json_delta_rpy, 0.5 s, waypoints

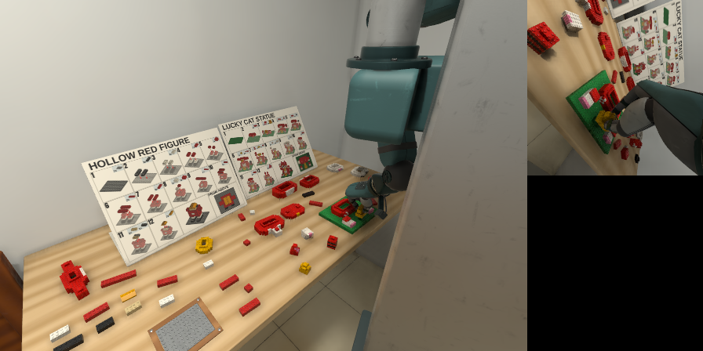R 312 215 55, 44 -14 -89, 28 96 -1, 0, tips 14 36 125, 16 57 126, 7 45 63. Base. Camera -405 129 533, 75 47 -47, 52 -85 -3

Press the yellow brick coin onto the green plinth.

{"arm": {"position": {"x": 3.1, "y": -4.4, "z": -3.6}, "rotation": {"roll": -0.7, "pitch": -1.1, "yaw": 0.3}, "thumb": {"thumb_x": 1.2, "thumb_y": 12.7, "thumb_z": -4.3}, "index": {"index_x": 2.0, "index_y": -12.1, "index_z": -4.4}, "middle": {"middle_x": 0.0, "middle_y": 0.0, "middle_z": -0.1}}}
